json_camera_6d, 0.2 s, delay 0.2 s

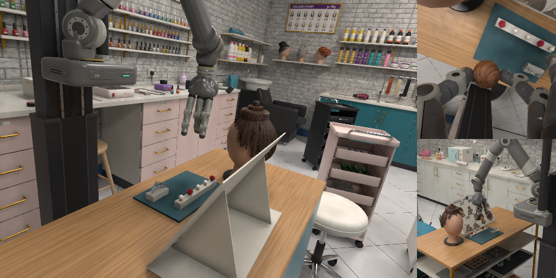R -29 -51 923, -10 95 31, -21 28 -94, 38, tips 0 -32 175, 30 97 176, 0 29 177, -30 98 175. Base. Camera 454, 11 -95 -30
{"arm": {"position": [-0.029, -0.051, 0.923], "rotation": [0.973, 0.157, -0.169, -0.208, 0.281, -0.937], "gripper": 0.038, "thumb": [0.000, -0.032, 0.175], "index": [0.030, 0.097, 0.176], "middle": [0.000, 0.029, 0.177], "ring": [-0.030, 0.098, 0.175]}, "base": [0.000, 0.000, 0.000]}

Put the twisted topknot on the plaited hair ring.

{"arm": {"position": [0.035, -0.124, 0.910], "rotation": [0.956, 0.017, 0.292, 0.271, 0.324, -0.906], "gripper": 0.023, "thumb": [0.000, -0.024, 0.174], "index": [0.030, 0.096, 0.176], "middle": [0.000, 0.016, 0.174], "ring": [-0.030, 0.096, 0.176]}, "base": [0.000, 0.000, 0.000]}
